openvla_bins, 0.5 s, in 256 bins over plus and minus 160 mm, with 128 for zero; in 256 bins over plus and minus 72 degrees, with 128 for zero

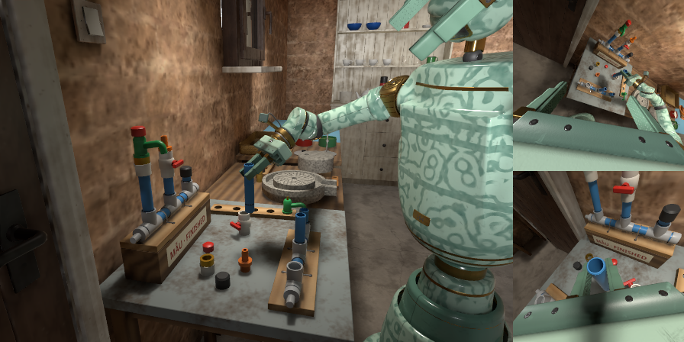R -25 6 857, -72 67 -16, -44 -28 85, 25. L 200 -181 409, -57 59 58, 12 -63 76, 110. Base. Camera 1242, -1 -95 -31

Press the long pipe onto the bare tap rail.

172 161 48 127 118 125 0 128 128 128 128 128 128 255 128 128 128
